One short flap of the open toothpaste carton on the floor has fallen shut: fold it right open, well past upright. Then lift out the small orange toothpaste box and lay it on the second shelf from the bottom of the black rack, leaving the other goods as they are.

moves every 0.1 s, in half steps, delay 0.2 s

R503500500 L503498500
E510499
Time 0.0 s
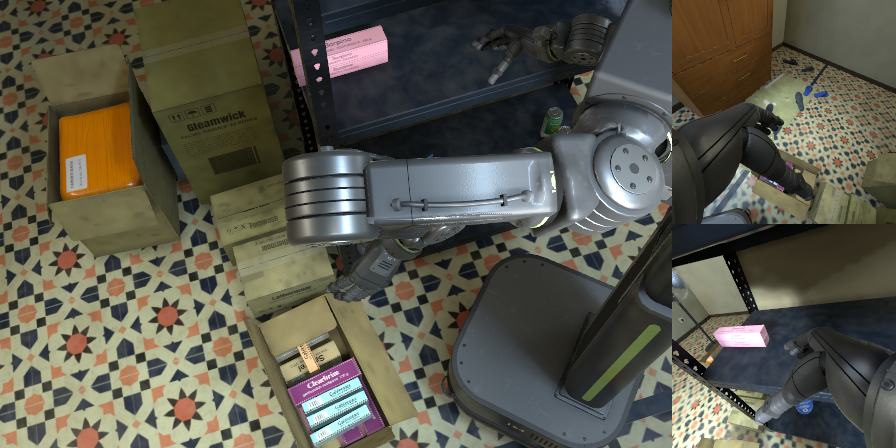C562 R549763476424563481483509598080t513490603i518589604m503590605r489590602l476588586e658730436 L482749366449572547539471587081t513510603i518411604m503411605r489410602l476412586e486652339

E534496
E568492
E601488
E625485
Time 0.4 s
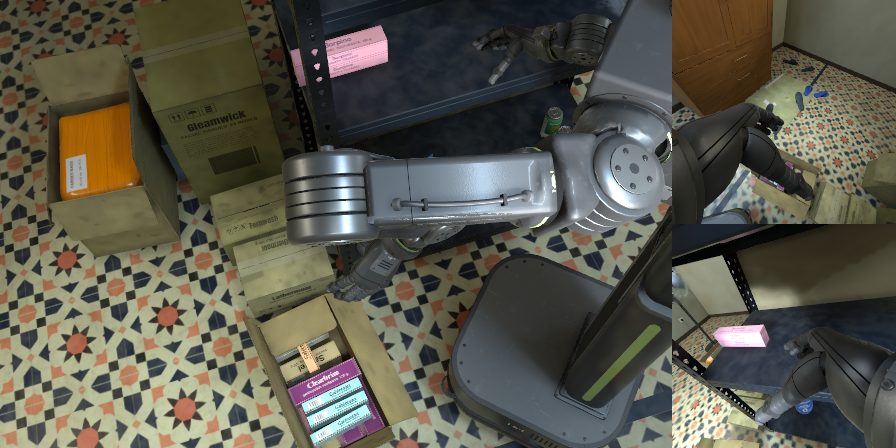C562 R549763476424563481483509598080t513490603i518589604m503590605r489590602l476588586e658730436 L482749366449572547539471587081t513510603i518411604m503411605r489410602l476412586e486652339

L502500499 E634484
R502498499 E626485
E601488
E565492
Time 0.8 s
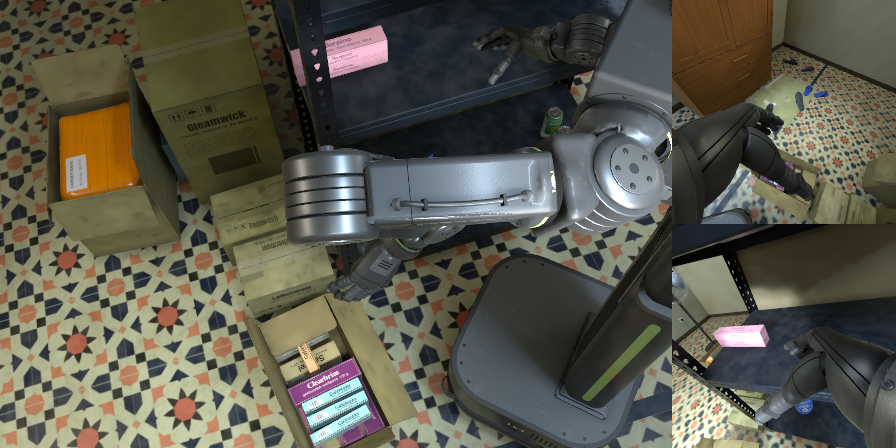C562 R549763476424563481483509598080t513490603i518589604m503590605r489590602l476588586e658730436 L482749366449572547539471587081t513510603i518411604m503411605r489410602l476412586e486652339

hold
hold
hold
hold
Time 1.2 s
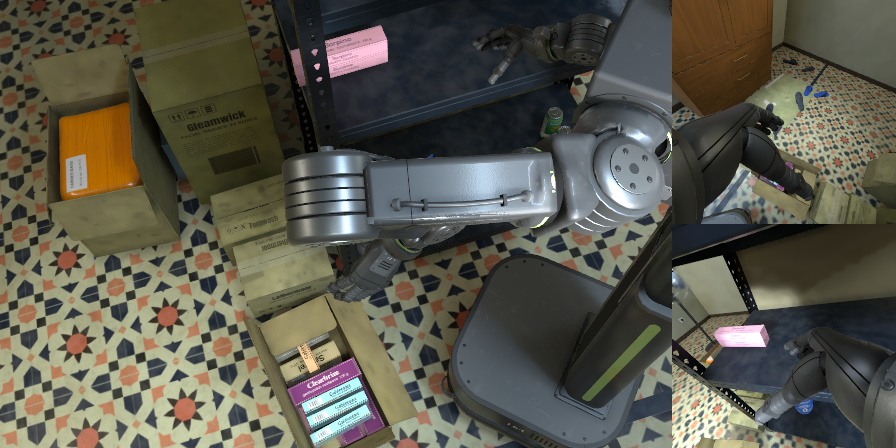C562 R549763475424563481483509598080t513490603i518589604m503590605r489590602l476588586e658730436 L482749366449572547539471587081t513510603i518411604m503411605r489410602l476412586e486652339

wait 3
L502498498504496500500
L498500496512486498500
L496500490524470497500
L493502482540450495500e512506438
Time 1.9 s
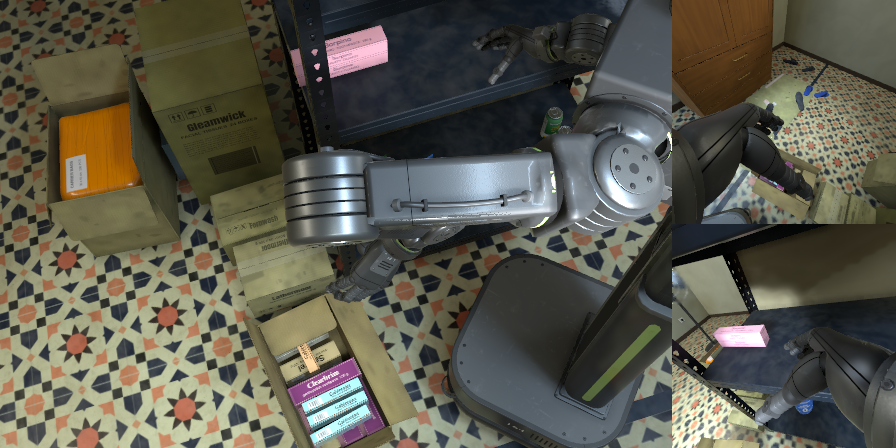C562 R549763476424563481483509598080t513490603i518589604m503590605r489590602l476588586e658730436 L482749366448571547536469588081t513510603i518411604m503411605r489410602l476412586e486652338

L489504474556430494500e521512413
L487506470570410490500e533520391
L485508468584394488500e548528369
L487510468596378487500e564542356
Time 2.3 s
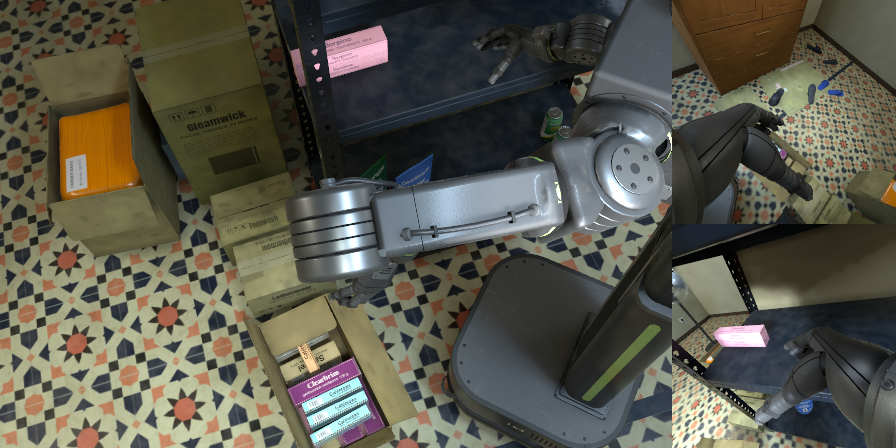C562 R549763476424563481483509598080t513490603i518589604m503590605r489590602l476588586e658730436 L480749363436562546511449585081t513510603i518411604m503411605r489410602l476412586e488653330

L489512468608364485500e580554354
L493512472617354481500e598568357
L493512478621348477500
L494510486625348474500
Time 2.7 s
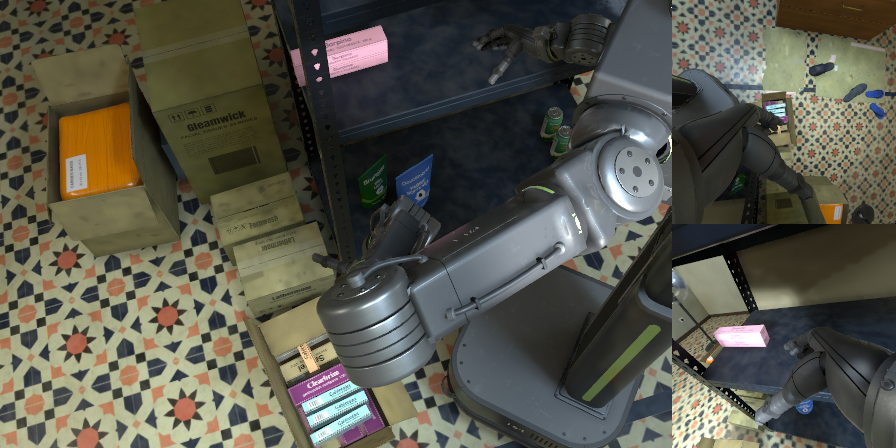C562 R549763475424563481483509598080t513490603i518589604m503590605r489590602l476588586e658730436 L477751357415548523461415534081t513510603i518411604m503411605r489410602l476412586e497659308

L492506494627350470500
L492500502627356470500
L490494506623366467500e642614440
L488488508619378467500e635610462
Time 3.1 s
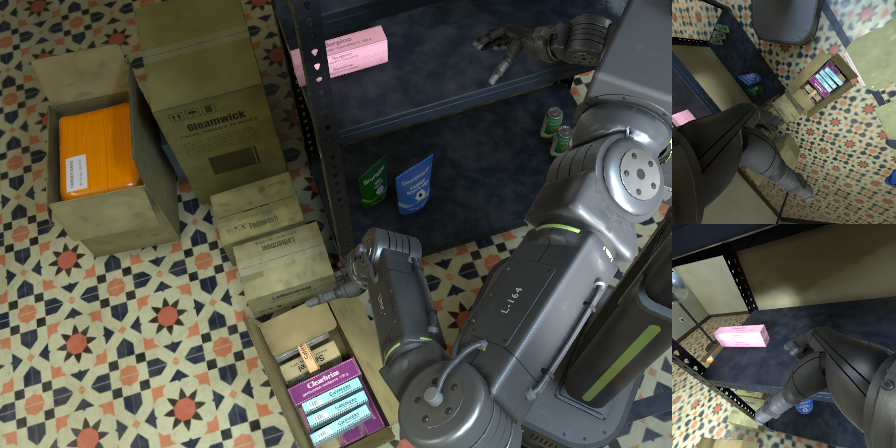C562 R549763475424563481483509598080t513490603i518589604m503590605r489590602l476588586e658730436 L475753353424562482467439428081t513510603i518411604m503410605r489410602l476412586e521677284

L486484506609394469500e623600481
L486482506597410475500e608588495
L488484504581428478500e590574505
L490486502564446484500e570558508
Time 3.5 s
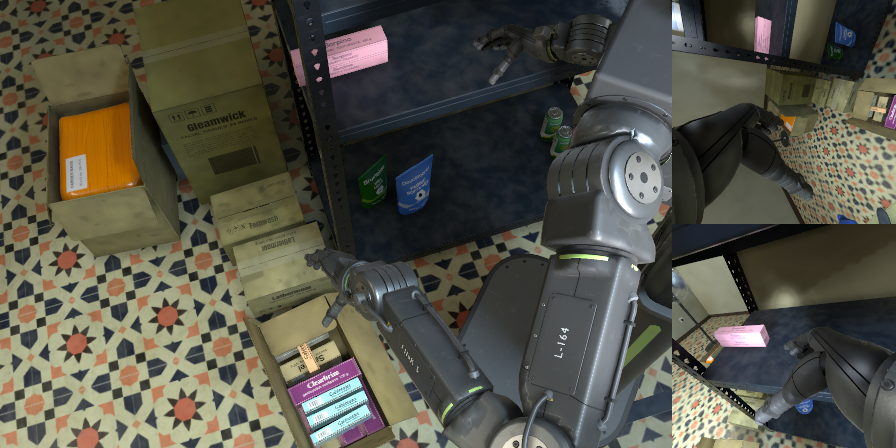C562 R550763475424563481483509598080t513490603i518589604m503590605r489590602l476588586e658730436 L474751355449585488521498402081t513510603i518411604m503410605r489410602l476412586e542693280

L494490500544466489500e548538507
L496494500524482495500e526522505
L498496500510492498500
L500498502
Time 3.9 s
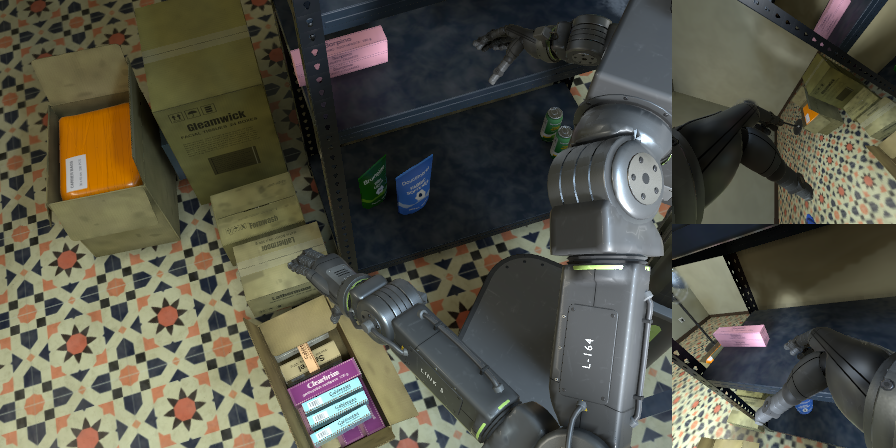C562 R550763475424563481483509598080t513490603i518589604m503590605r489590602l476588586e658730436 L473750355457590503545524414081t513510603i518411604m503410605r489410602l476412586e551701281

hold
hold
hold
hold
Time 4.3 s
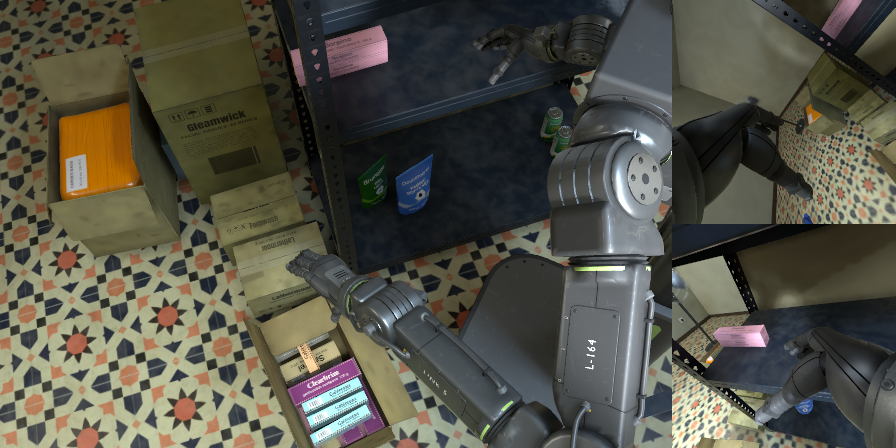C562 R550763475424563481483509598080t513490603i518589604m503590605r489590602l476588586e658730436 L473750355457590503546525415081t513510603i518411604m503410605r489410602l476412586e552702281

hold
L502498502
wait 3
R498504492498498500500 L490508506496498496500
R497508482496496500500 L478518511492494490500
R493514472494496500500 L465534521487490482500
R491516466492494500500 L455544529483488473500
R489516460492492500500 L453556535479486469500
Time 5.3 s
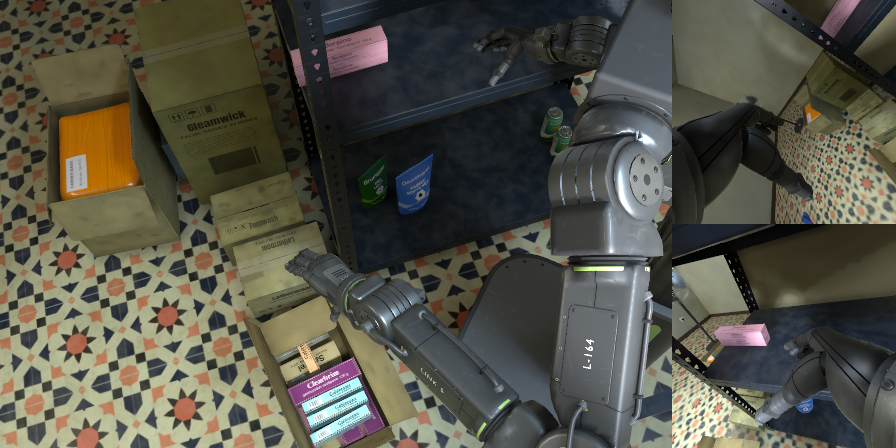C562 R549764473425562479482510598080t513490603i518589604m503590605r489590602l476588586e658730435 L471751356460592501548522415081t513510603i518411604m503410605r489410602l476412586e547704283

R487516456490490502500 L455564539477484467500
R487512454490492502500 L463570543475482467500
R487510456490492502500e500500508 L469574545473482469500
R489506462492492500500e499500518 L479570545475484471500
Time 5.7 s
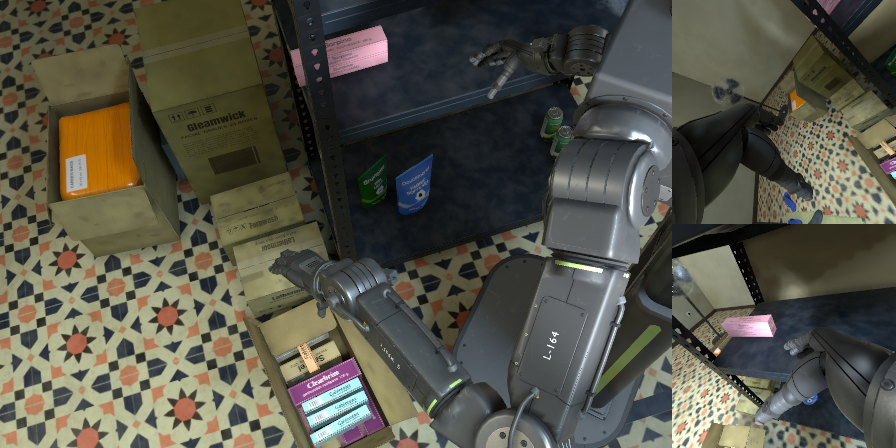C562 R547766467426561473478515596080t513490603i518589604m503590605r489590602l476588586e657731433 L464761361477596487557503418081t513510603i518411604m503410605r489410602l476412586e531710292

R491504466492492500500e501502524 L485564542477486475500
R493502474e500502516 L491550534483488481500
R495502478494496500500e500502508 L495538524488492488500
L500520514
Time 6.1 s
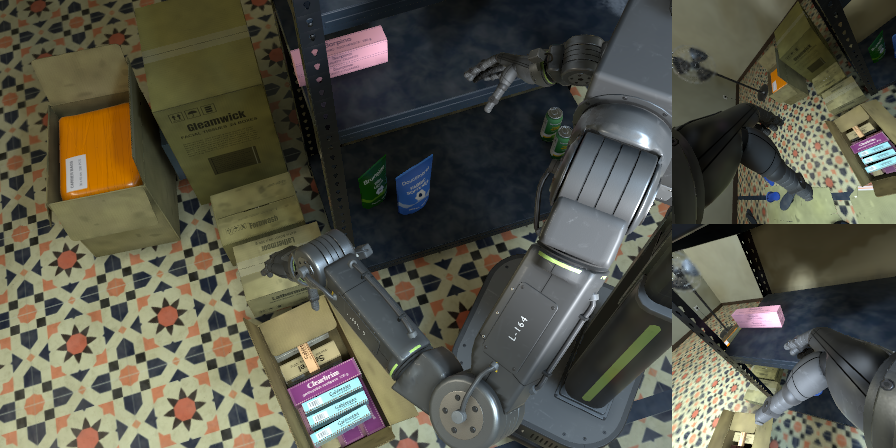C562 R545767460427560468474518595080t513490603i518589604m503590605r489590602l476588586e657731435 L460772366493596473563483424081t513510603i518411604m503410605r489410602l476412586e524719303

L502510506496498498500
R502498498
hold
hold
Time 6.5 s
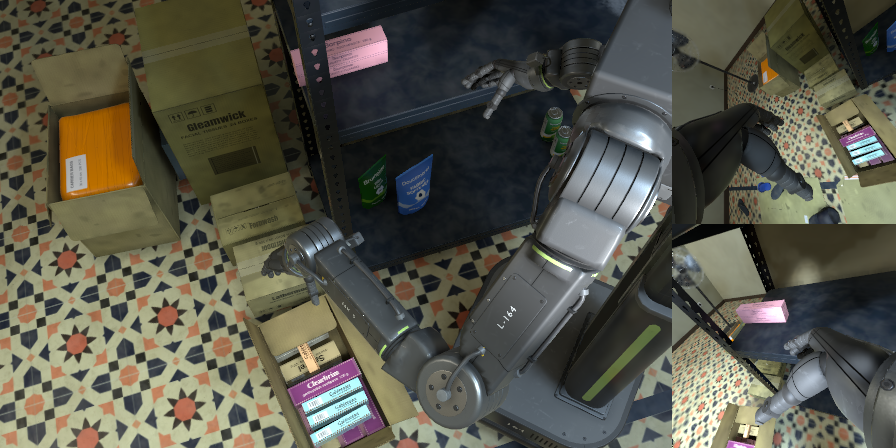C562 R544768458427559466473521594080t513490603i518589604m503590605r489590602l476588586e657731436 L460777369499595468564476427081t513510603i518411604m503410605r489410602l476412586e522722309

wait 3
L502496500
R504500500
hold
hold
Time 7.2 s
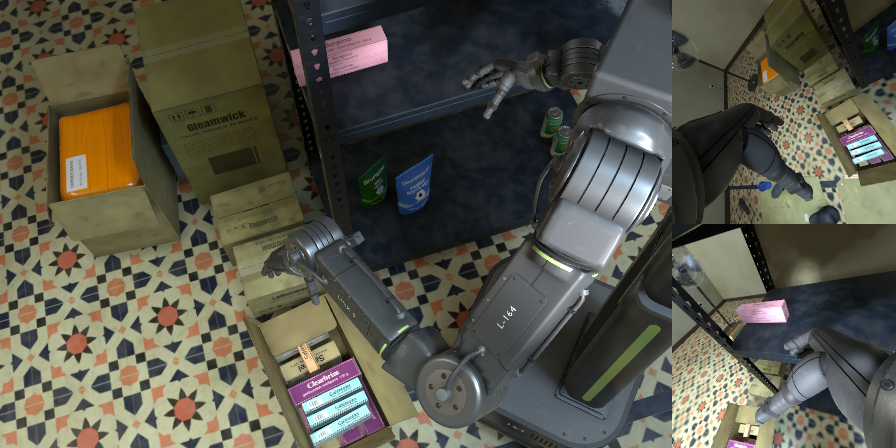C562 R544768457427559465473521594080t513490603i518589604m503590605r489590602l476588586e657731436 L460777369499594467564475428081t513510603i518411604m503410605r489410602l476412586e522723310

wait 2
Lt515493502i501494498m500497500
Lt540468497i502483491m500486497r499494498l499499499
Lt550442483i503476485m500473490r498483492l496495497
Lt532425466i504474480m500473488r497478488l493490492
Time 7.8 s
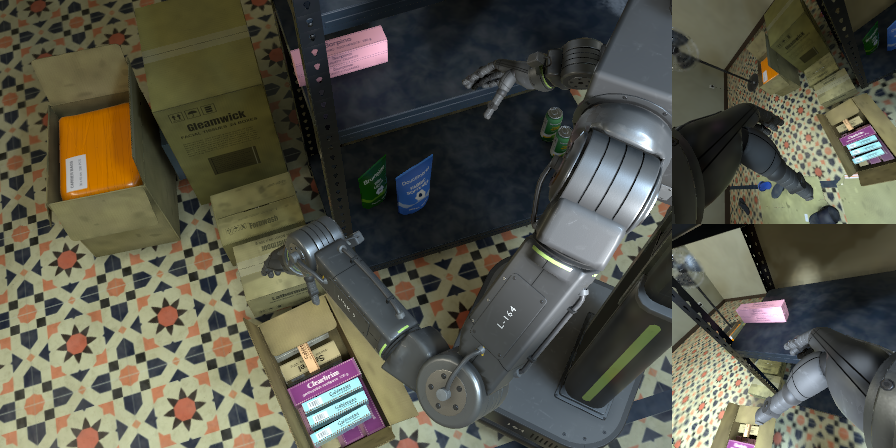C562 R545768457427559465473521594080t513490603i518589604m503590605r489590602l476588586e657731436 L460777369499594467564475428081t521507604i518408603m503408605r489410602l476412586e522723310

Lt499432462m500476484r497477484l492487488
Lt483457475i502492492m500487490r498487490l493488487
Li501498497m500493493r499492492l496493492
Lt491493497r499496496l498496495
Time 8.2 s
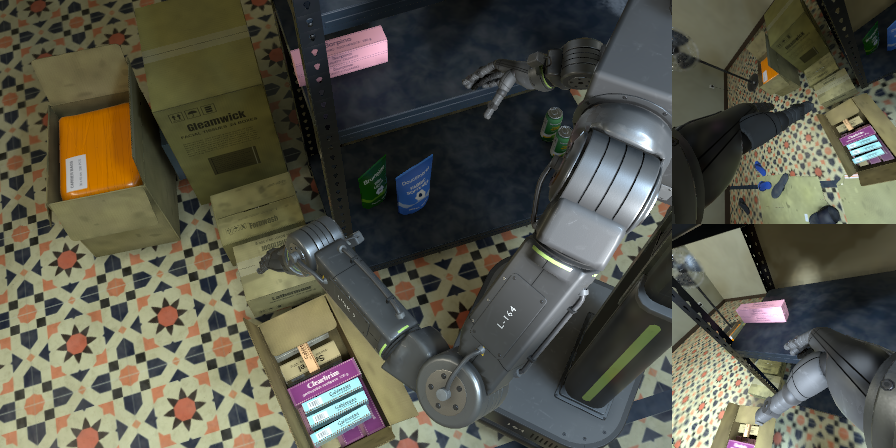C562 R545768457427559465473521594080t513490603i518589604m503590605r489590602l476588586e657731436 L460777369499594467565475428035t561426570i522381583m503376590r486384588l470403579e522723310

L502500500t494497499
R502502502 L502504500t496498500i500500499
R502510502e500512502 L502510500t498499499e502514498
R502520502e500522502 L502520500i500499499e502524498
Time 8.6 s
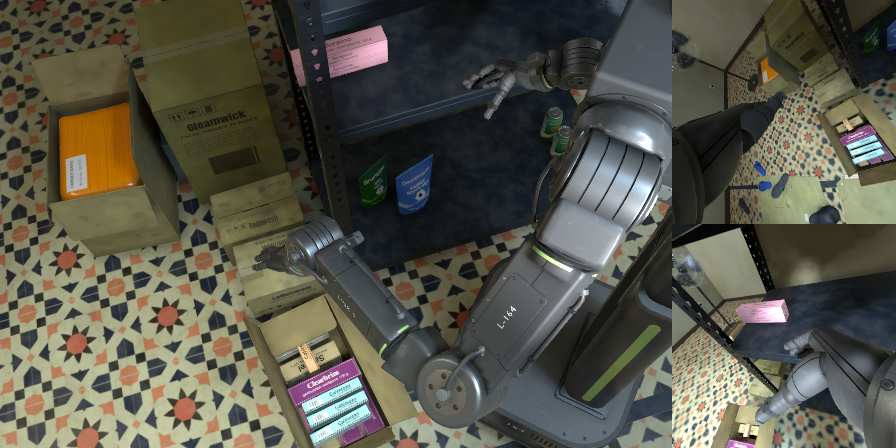C562 R545768457427559465473521594080t513490603i518589604m503590605r489590602l476588586e657731436 L460777369499594467564475428025t549414564i523382585m503372586r485378582l467399575e522723310

R502530500e500534500 L502530500i500497496e502534498
R502540500e500542500 L502538500e500542498
R502550500e500550500 L502548500e500550500
R502560500e500554498 L502558500e502556500
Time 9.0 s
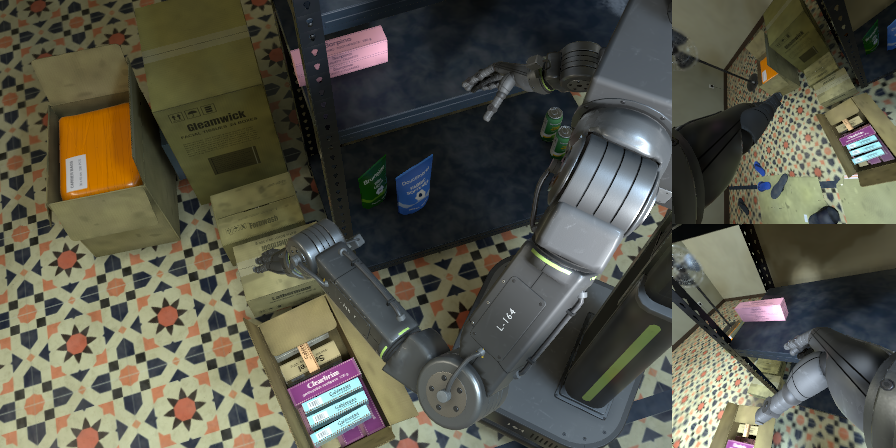C562 R545771458427559466473521594080t513490603i518589604m503590605r489590602l476588586e657735436 L460781369499594467565475428024t547413563i522382585m503372586r485378582l467399574e522727310

R502564500e498556498 L502564500e502558502
R502564500e498556498 L502564500e502558502
R502558500e500556500 L502558500e502556500
R502554500e500556500 L502554500e500556500
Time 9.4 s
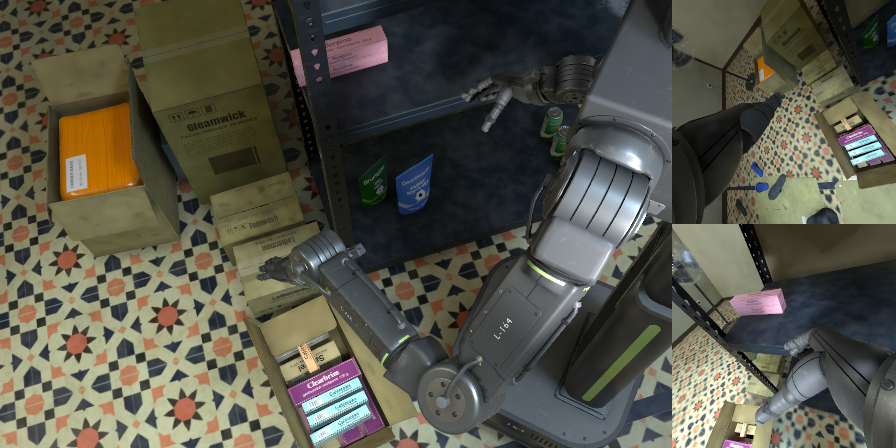C562 R545781458427559465473521594080t513490603i518589604m503590605r489590602l476588586e657744436 L460790369499594467565475428024t547413563i522382585m503372586r485378582l467399574e522736310

R502554500e500556500 L502552500e500556498
R502556500e500556500 L502552500l500498498e500556500
R502556500e500556500 L502554500e500556500
R502554500e500556500 L502554502e500556500
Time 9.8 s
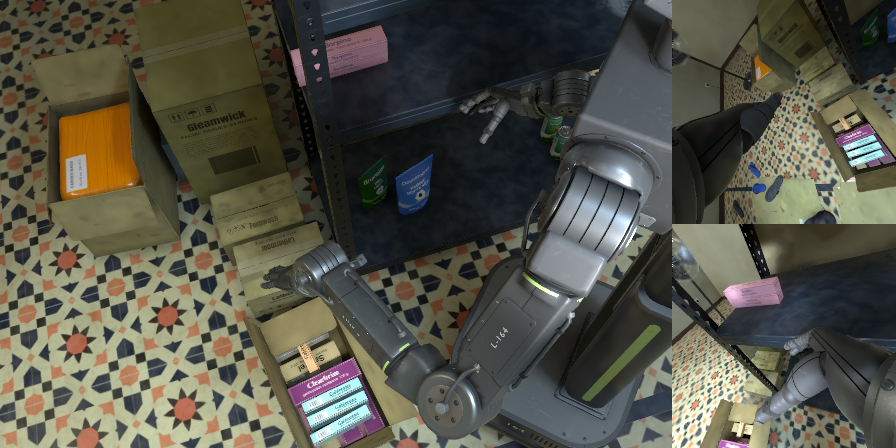C562 R545789457427559466473521594080t513490603i518589604m503590605r489590602l476588586e657751436 L460799369499594467564475428024t547413563i522382585m503372586r485378582l467398574e522743310

R502556500e500556500 L502556502e500556500
R502554500e500556500 L502552502l500500499e500556500
R502556502e500556500 L502554500e500556500
R502554502e500556500 L502554500i500497497e500556498
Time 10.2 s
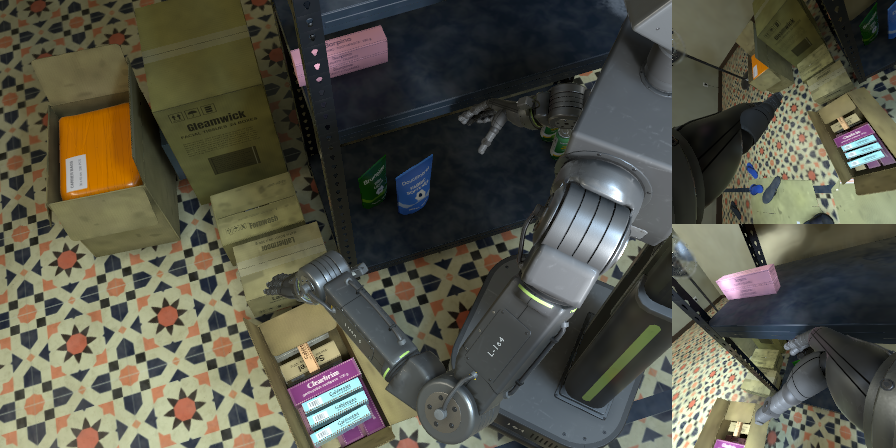C562 R545798457427559466473521594080t513490603i518589604m503590605r489590602l476588586e657760436 L460808369499594467564475428024t547413563i522382585m503372586r485378582l467397572e522753310

R502556500e500556500 L502556500l499500500e500556500
R500554500e500556500 L500554500e500556500
R500554500e500556500 L500552500l500500499e500554500
R502556500e500554500 L500554500i500499499l500498498e500554500
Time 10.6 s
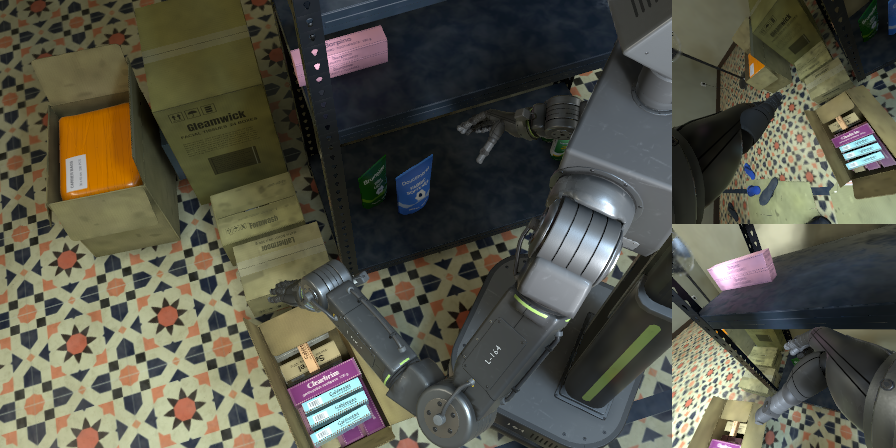C562 R545809458427559465473521594080t513490603i518589604m503590605r489590602l476588586e657772436 L460818369499594467564475428025t547413563i522380582m503372586r485378582l467398574e522764310

R502554500e500554500 L502552500e500554498
R502554500e500554500 L502554500e500554500
R502552500e500554500 L502552500e500554498
R502552500e500554500 L502552500e500554500
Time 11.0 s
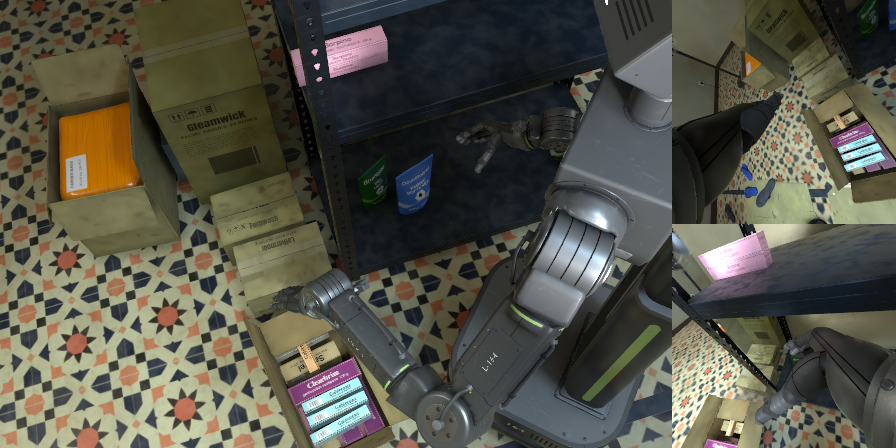C562 R545817457427559466473521594080t513490603i518589604m503590605r489590602l476588586e657778436 L460826369499594467564475428025t547413563i522379581m503372586r485378582l467397573e522771310

R502552500e500554500 L502552500e500554500
R502552500e500554500 L502552500e500554500
R502554500e500554500 L502552500e500554500
R502554502e500554500 L502552500e500554500
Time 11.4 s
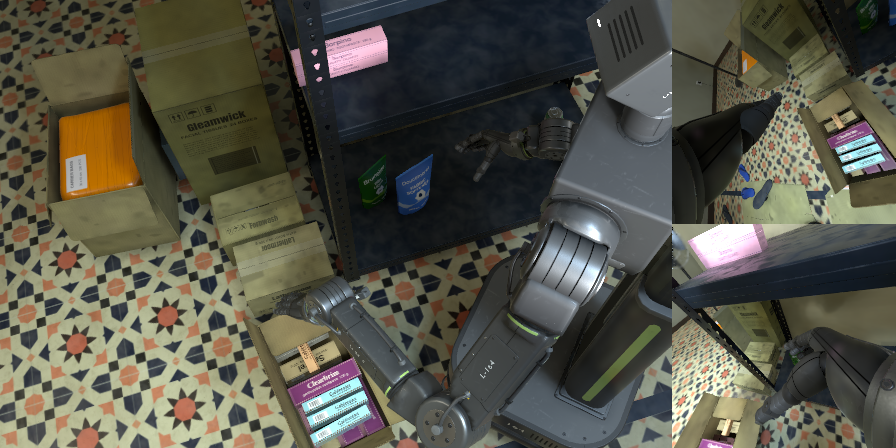C562 R545825457427559466473521594080t513490603i518589604m503590605r489590602l476588586e657787436 L460835369499594467564475428025t547413563i522379581m503372586r485378582l466397572e522779310

R500554502e500554500 L500552500e500554500
R500552500e500554500 L500552500e500554500
R500552500e500554500 L500552502e500554500
R502552500e502554500 L502550502e500554500
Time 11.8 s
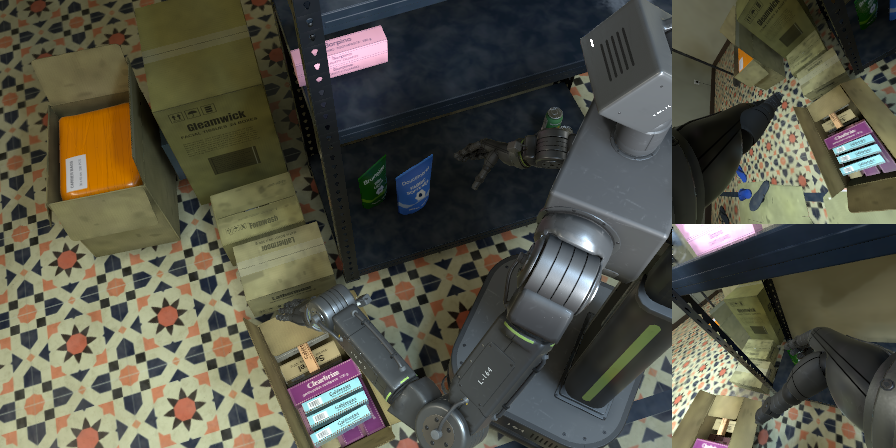C562 R545835458427559465473521594080t513490603i518589604m503590605r489590602l476588586e657798436 L460845369499594467564475428025t547413563i522379581m503372586r485378582l466396572e522790310

R502548500e502554502 L502546500e500552498
R502540500e502550502 L502538500e498548496
R502530500e502540502 L502528500e498536496
R502518500e502526502 L502518500e498524498
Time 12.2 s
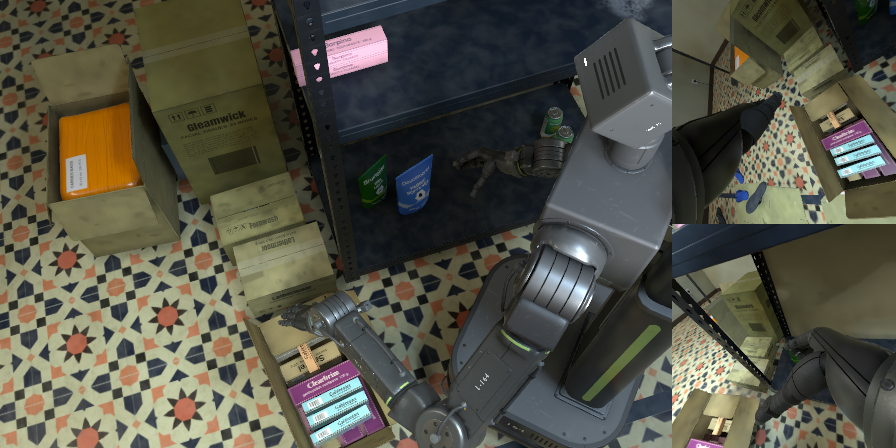C562 R545843458427559466473521594080t513490603i518589604m503590605r489590602l476588586e657807436 L460853369499594467564475428025t547413563i522379581m503372586r485378582l466396572e522799310

Re500512500
hold
hold
hold
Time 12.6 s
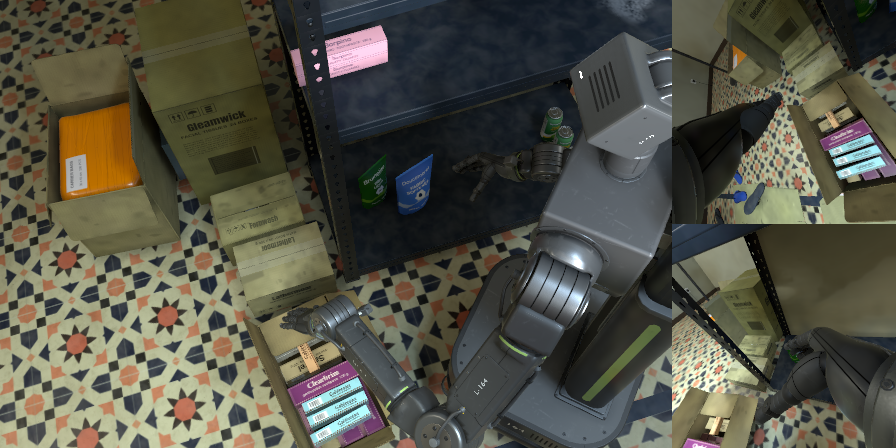C562 R545846458427559466473521594080t513490603i518589604m503590605r489590602l476588586e657810436 L460856369499594467564475428025t547413563i522379581m503372586r485378582l466396572e522802309

R500504500 L500504502
R500510500e500508500 L500510502e500510502
R500520500e500518500 L500518500e500520500
R502530500e500530502 L502528500e500530498
R502540500e502540502 L502538500e500540498
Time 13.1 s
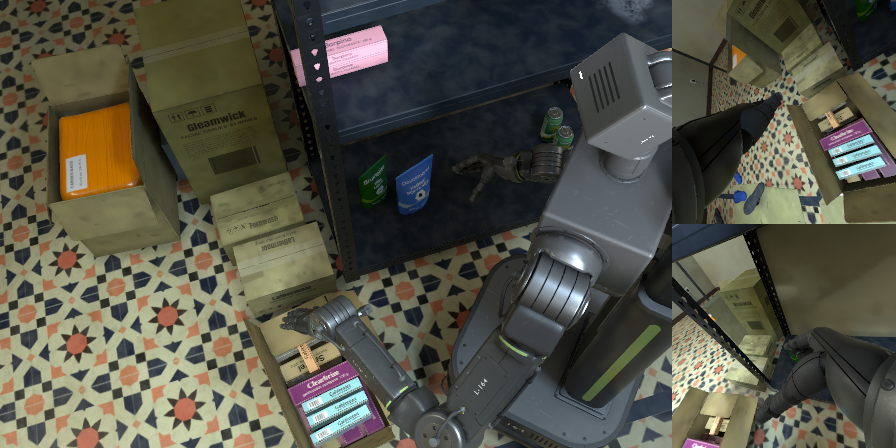C562 R545848457427559465473521594080t513490603i518589604m503590605r489590602l476588586e657811436 L460857369499594467565475428025t547413563i522379581m503372586r485378582l466396572e522803310

R502548500e500548500 L502548500e500548500
R502558502e500554498 L502556500e502554502
R500566502e498556498 L502566500e504560502
R500566500e498556498 L500564500e502560502
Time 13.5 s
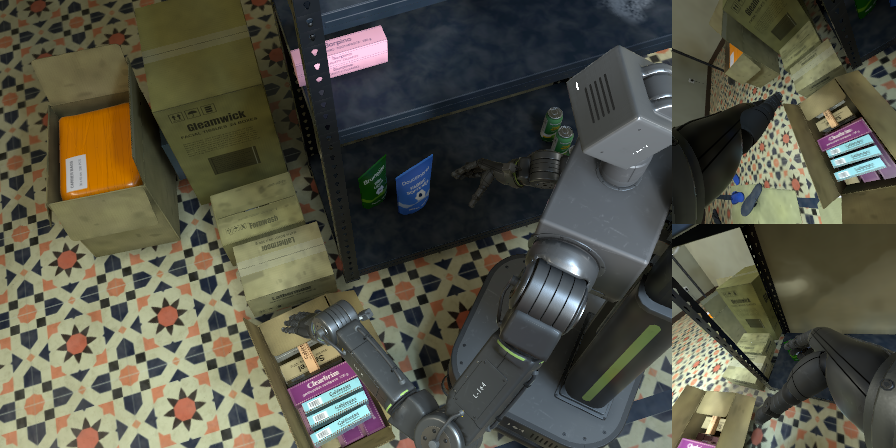C562 R545855457427559465473521594080t513490603i518589604m503590605r489590602l476588586e657818436 L460865369499594467564475428025t547413563i522379581m503372586r485378582l466396572e522810310

R500560500e500556498 L500560500e502558502
R502554500e500554500 L500554500e500554500
R502554500e500554500 L502552500e500554500
R502552500e502554500 L502550500e500554498
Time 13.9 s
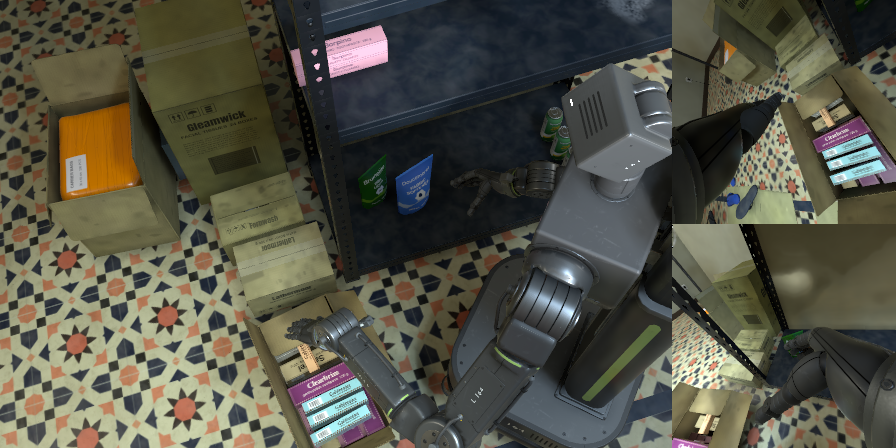C562 R545865458427559465473521594080t513490603i518589604m503590605r489590602l476588586e657825436 L460874369499594467564475428025t547413563i522379581m503372586r485378582l466396572e523818310

R502554500e500556500 L502552500e500554500
R502554500e500556500 L500554500e500556500
R500554500e500556500 L500554502e500556500
R500556500e500556500 L500556502e500556500
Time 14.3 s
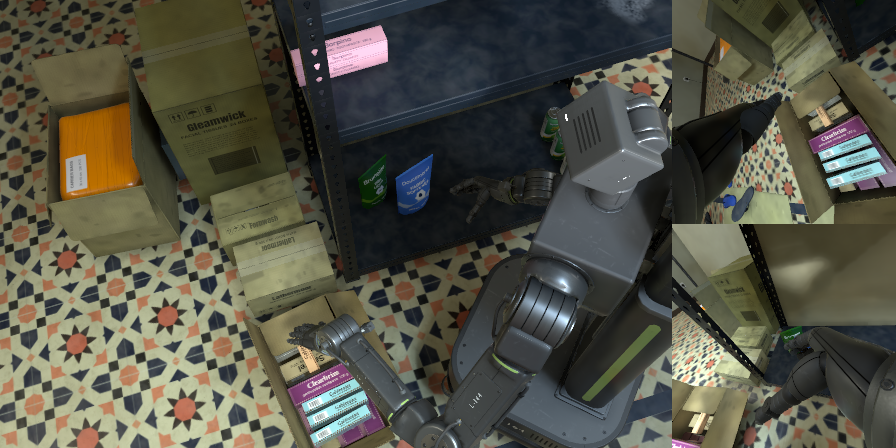C562 R545873457427559465473521594080t513490603i518589604m503590605r489590602l476588586e657834436 L460883369499594467564475428025t547413563i522379581m503372586r485378582l466396572e523826310

R500554500e500556500 L502554500e500554500
R502554500e500554500 L502552500e500554498
R502556500e500554500 L502554500e500554500
R502554500e500554500 L500554500e500554500
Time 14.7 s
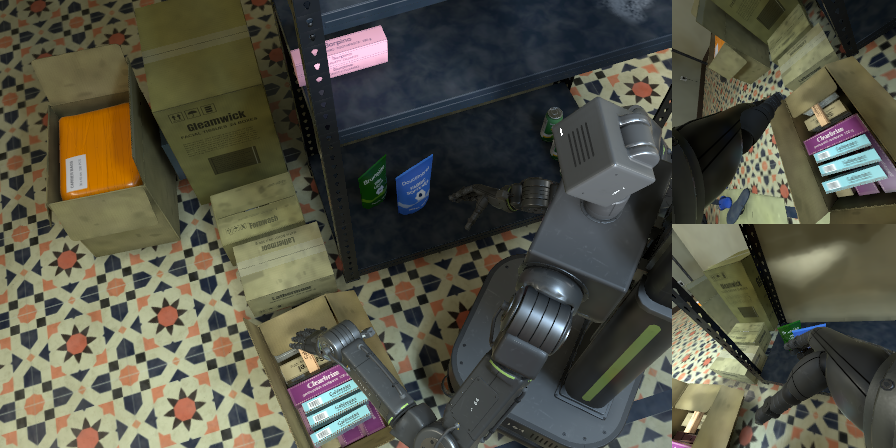C562 R545884457427559465473521594080t513490603i518589604m503590605r489590602l476588586e657846436 L460893369499594467564475428025t547413563i522379581m503372586r485378582l466396572e522838310

R500554502e500554500 L500552500e500554500
R500552502e500554500 L500550500e500554500
R500554500e500554500 L500552500e500554500
R502552500e500554500 L502552500e500554500
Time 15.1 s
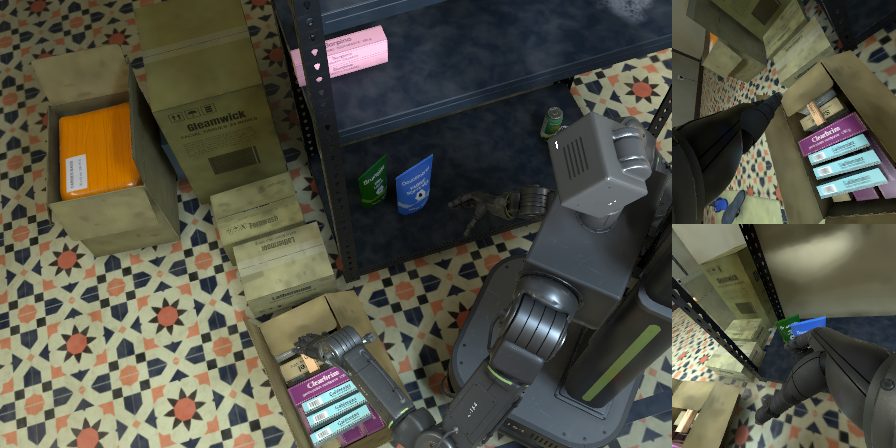C562 R545892458427559465473521594080t513490603i518589604m503590605r489590602l476588586e657854436 L460902369499594467565475428025t547413563i522379581m503372586r485378582l466396572e522846310

R502554500e500554500 L502554500e500554500
R502552500e502554500 L502550500e500554498
R500556500e500556500 L500554500e500556500
R500554500e500556500 L500554500e500556500
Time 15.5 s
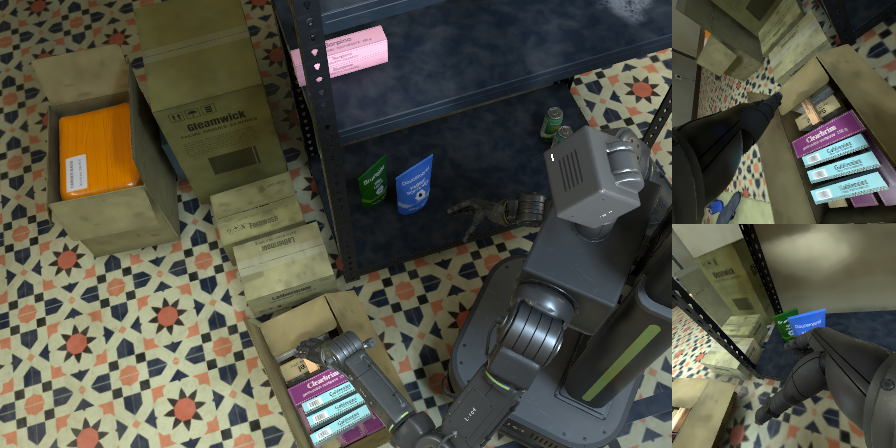C562 R545901458427559465473521594080t513490603i518589604m503590605r489590602l476588586e657863436 L460911369499594467564475428025t547413563i522379581m503372586r485378582l466396572e522855310

R500554500e500556500 L500554500e500556500
R500552500e500554500 L500552500e500556500
R502556500e500554500 L500554500e500554500
R502554500e500554500 L502552500e500554500
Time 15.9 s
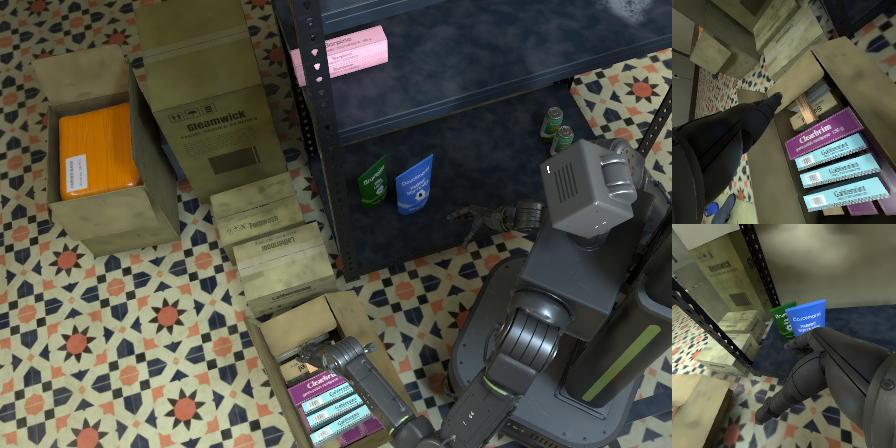C562 R545909458427559465473521594080t513490603i518589604m503590605r489590602l476588586e657870436 L460919369499594467564475428025t547413563i522379581m503372586r485378582l466396572e522862310

R502554500e500554500 L502552502e500554500
R500552500e500554500 L502552500e500554500
R500548500e500554502 L500548500e500552498
R500542500e502554502 L500542500e498550498
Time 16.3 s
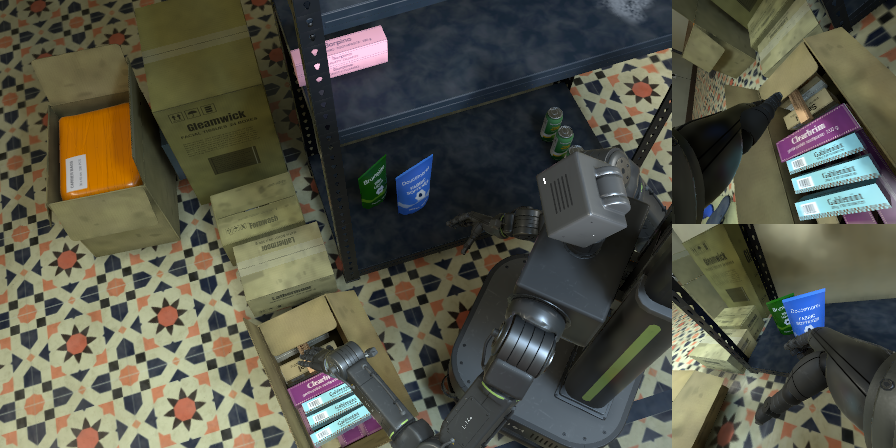C562 R545918458427559466473521594080t513490603i518589604m503590605r489590602l476588586e657879436 L460927369499594467564475428025t547413563i522379581m503372586r485378582l466396572e522871310

R500532500e502544502 L500532500e498542496
R500522500e502530502 L500522500e498528498
R500512500e500514500
Re500504500
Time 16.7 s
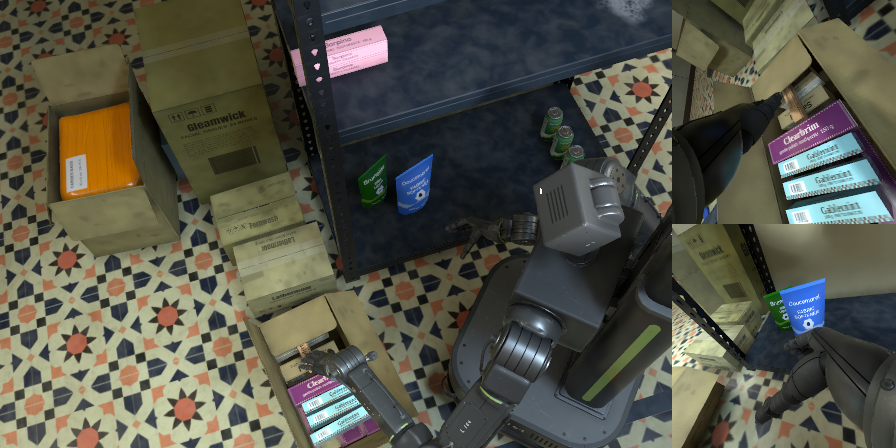C562 R545925458427559466473521594080t513490603i518589604m503590605r489590602l476588586e657887436 L460934369499594467564475428025t547413563i522379581m503372586r485378582l466396572e522879310

hold
hold
hold
L498518510
L493536520
